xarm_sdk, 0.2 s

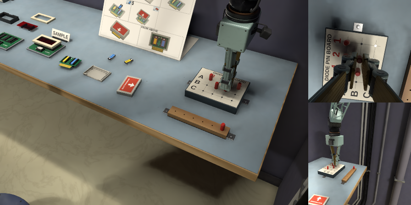R 731 769 910, 0 0 -100, 0 -100 0, 11. Camera 891 49 1514, -38 60 -70, 86 51 -3
arm.set_servo_cartesian([730.9, 769.2, 910.3, 180.0, 0.2, 0.1])
arm.set_gripper_position(54)

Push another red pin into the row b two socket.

arm.set_servo_cartesian([730.9, 769.1, 895.3, 180.0, 0.1, 0.2])
arm.set_gripper_position(0)
